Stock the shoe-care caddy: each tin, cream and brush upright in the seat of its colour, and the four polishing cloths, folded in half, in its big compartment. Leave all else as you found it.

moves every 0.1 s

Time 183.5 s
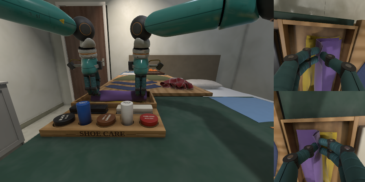C515 R504531354500597523500523403000t500490646i512506645m488506646e567469300 L456531357500597523500477597000t500510645i512492646m488492646e404462291 E500515

R500511489496500500500 L500511489496500500500
R500512490496500500500 L500511489496500500500
R500509491496500500500 L500508491497500500500
R500506493 L500506494497500500500
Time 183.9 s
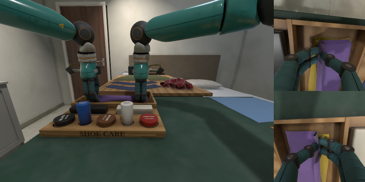C515 R504536350500598518499518402000t500490646i512506645m488506646e567472300 L456536352500598518500482598000t500510645i512492646m488492646e403464291 E500515

R499502497499500500500 L500503497
R500501500
hold
R500500500
Rt500496499i500506501m500506501 Lt500505500i500494501m500495500
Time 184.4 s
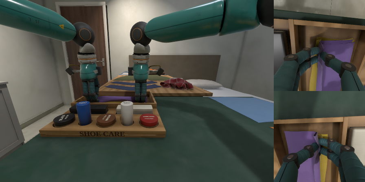C515 R504536350500598517499517402000t500490646i512506645m488506646e567472300 L456536352500599517500483599000t500510645i512492646m488492646e403464291 E500515

Rt500486499i500515501m500515501 Lt500515500i500484501m500484500
Rt500487500i500514501 Lt500515500
Rt500491500 Lt500509500i500491500m500490500
Lt500502500m500497500
